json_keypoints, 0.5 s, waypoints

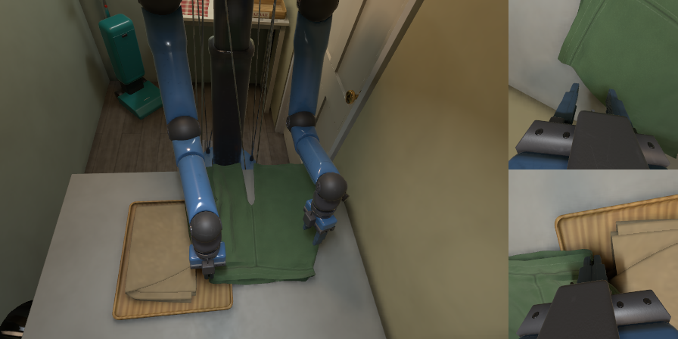R 669 -126 67, 24 0 -97, 0 -100 0, 5. L 593 201 110, 18 1 -98, -95 -26 -18, 49. Base. Camera 891 -112 937, -55 16 -82, 13 99 10
{"right": {"points": [639.9, -125.5, 183.3, 668.5, -113.5, 66.7, 668.5, -138.1, 66.8]}, "left": {"points": [570.5, 200.5, 228.3, 559.8, 192.3, 104.1, 625.5, 210.0, 116.6]}, "base": [0.0, 0.0, 0.000]}

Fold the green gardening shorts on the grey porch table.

{"right": {"points": [639.9, -125.5, 183.3, 668.6, -115.3, 66.7, 668.5, -136.6, 66.8]}, "left": {"points": [490.9, 192.2, 234.1, 483.3, 172.4, 110.5, 545.0, 209.8, 122.3]}}
